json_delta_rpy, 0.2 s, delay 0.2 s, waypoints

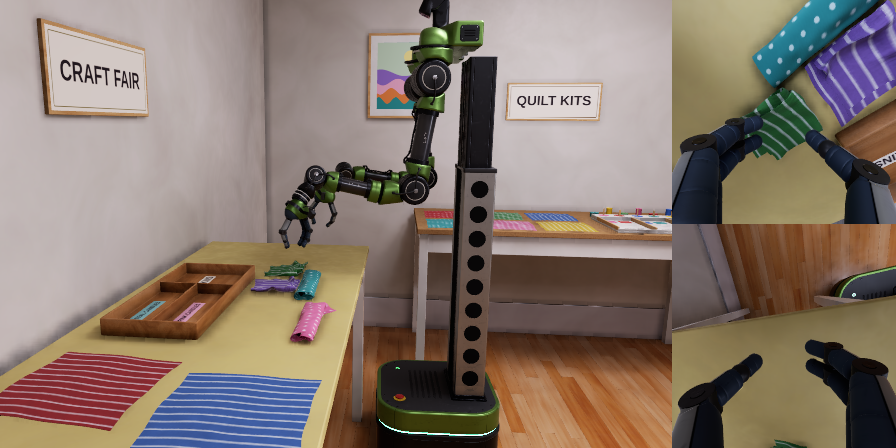R 491 -147 905, 13 1 -99, -99 12 -12, 47, tips 0 -32 146, 12 31 146, -12 31 146. L 535 318 914, 7 -1 -100, 69 73 4, 46, tips 0 32 145, 12 -31 146, -12 -31 147. Base. Camera 251 2167 1326, 8 -98 -18, -100 -8 1

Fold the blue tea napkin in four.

{"right": {"position": {"x": -7.6, "y": 24.0, "z": 0.7}, "rotation": {"roll": -0.4, "pitch": 1.6, "yaw": 2.0}, "thumb": {"thumb_x": 0.0, "thumb_y": -0.6, "thumb_z": -0.4}, "index": {"index_x": 0.0, "index_y": 0.5, "index_z": -0.2}, "middle": {"middle_x": 0.0, "middle_y": 1.1, "middle_z": -0.4}}, "left": {"position": {"x": -23.8, "y": -81.0, "z": 0.2}, "rotation": {"roll": 1.6, "pitch": 1.0, "yaw": -18.6}, "thumb": {"thumb_x": 0.0, "thumb_y": 0.6, "thumb_z": 0.0}, "index": {"index_x": 0.0, "index_y": -1.0, "index_z": -0.4}, "middle": {"middle_x": 0.0, "middle_y": -0.5, "middle_z": -0.2}}, "base": {"forward": -0.3, "left": 0.0, "turn_left": 0.0}}
